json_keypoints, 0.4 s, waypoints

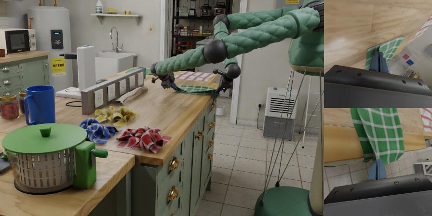R 578 63 939, 46 -51 -73, -1 -82 57, 2. L 851 73 938, -38 -65 -66, -1 -71 71, 2. Base. Camera 304 2046 1400, 29 -91 -28, -95 -31 2
{"right": {"points": [522.3, 124.0, 1026.1, 577.7, 71.7, 932.7, 577.5, 53.7, 945.2]}, "left": {"points": [896.8, 150.7, 1016.2, 850.9, 64.9, 945.2, 851.1, 80.4, 929.8]}, "base": [0.0, 0.0, 0.000]}

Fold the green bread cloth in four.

{"right": {"points": [522.7, 121.9, 1025.4, 578.1, 68.7, 932.6, 577.9, 52.3, 944.1]}, "left": {"points": [897.0, 148.4, 1017.6, 851.1, 63.3, 945.8, 851.3, 77.5, 931.7]}, "base": [-0.1, -0.3, 0.000]}
